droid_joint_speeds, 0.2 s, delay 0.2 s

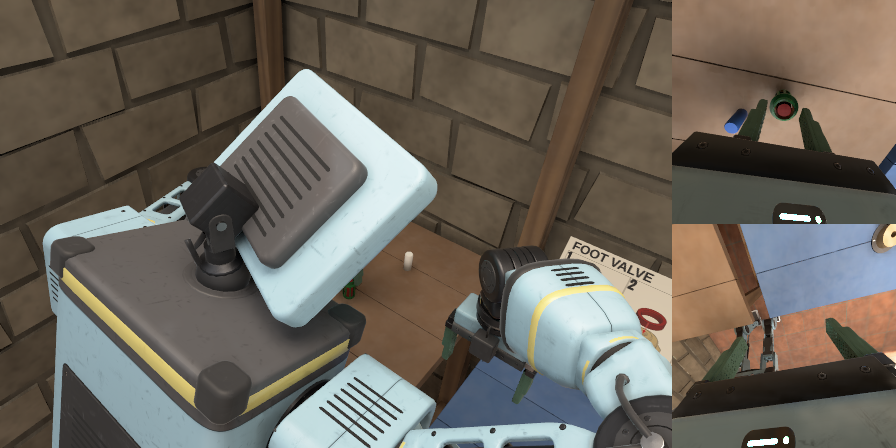R joints 10 129 26 133 127 -73 50, 321 -289 307, 0 0 -100, 0 -100 0, 110. L joints 97 31 -89 90 74 -82 60, 541 146 74, 11 0 -99, -1 -100 0, 46. Torso joints 460. Base. Camera -197 -418 969, 60 50 -62, 65 -76 2

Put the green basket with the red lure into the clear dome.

[0.00, 0.00, 0.00, 0.00, 0.00, 0.00, 0.00, 0.00, -0.01, -0.06, 0.01, -0.15, 0.11, -0.08, -0.10, 0.58, 0.000, 0.000, 0.000, 0.00]
